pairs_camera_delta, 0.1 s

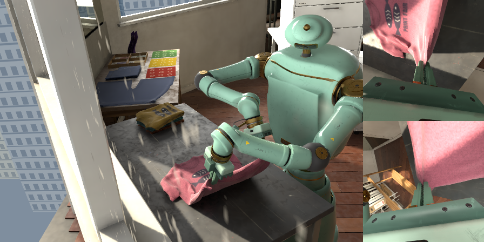R 320 135 1205, 28 96 -8, -39 19 90, 3. L 112 206 1102, -12 75 65, 45 62 -64, 4. Base. Camera 1676, -8 -88 -47

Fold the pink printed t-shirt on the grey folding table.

R: position x=+11 y=+22 z=-7 rotation rx=+2.4 ry=-0.2 rz=+1.0 grip=-3 | L: position x=+10 y=+23 z=-7 rotation rx=+0.3 ry=+0.2 rz=-0.4 grip=-3 | base forward=+0 left=+0 turn_left=+0.0
